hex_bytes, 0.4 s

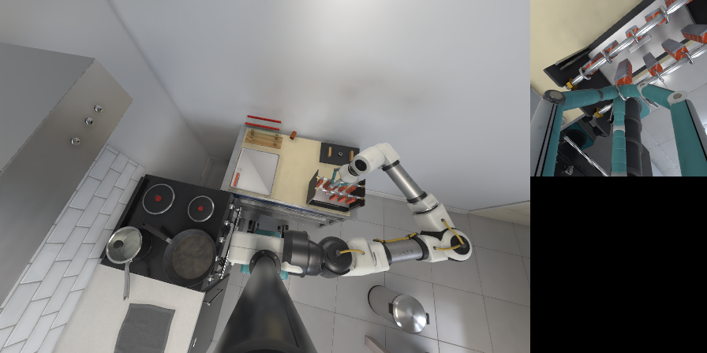R 345 871 293, -8 100 3, 18 4 -98, 0, tips 0 -5 199, 5 2 199, -5 4 199. Camera 1131, -1 93 36, 100 1 0

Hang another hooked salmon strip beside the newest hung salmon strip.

811810843800800800FFF800800800800800800800800800
